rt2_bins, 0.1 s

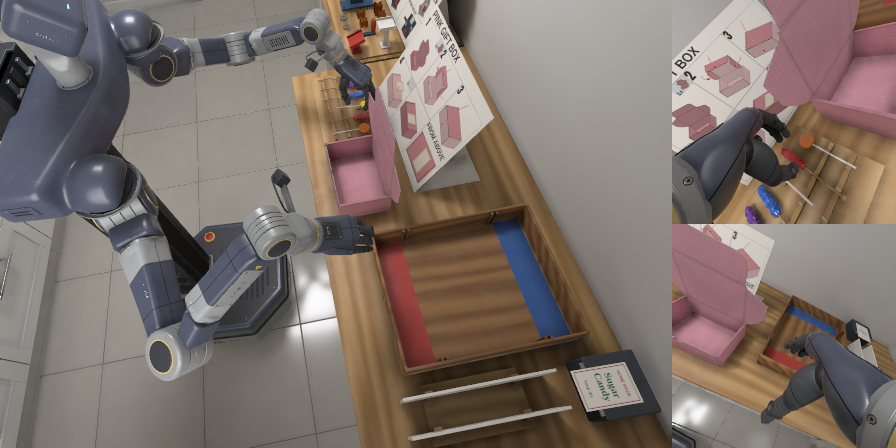R 495 -280 1054, -2 26 -97, 100 8 0, 96, tips 15 -12 123, 21 106 124, 4 106 125, -13 107 122, -28 104 102. L 596 198 942, 1 -8 -100, -88 47 -5, 41, tips 15 -19 124, 24 -75 125, 6 -75 126, -10 -40 66, -21 -39 60. Base. Camera 493 -647 1798, 0 47 -88, 99 -10 -5

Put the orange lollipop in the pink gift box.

0 128 128 128 128 128 128 0 128 128 128 128 128 128 128 128 128 128 128 128 128 128 128 131 121 122 128 128 129 146 128 128 128 128 128 128 128 128 128 128 128 128 128 128 128 128 128 128
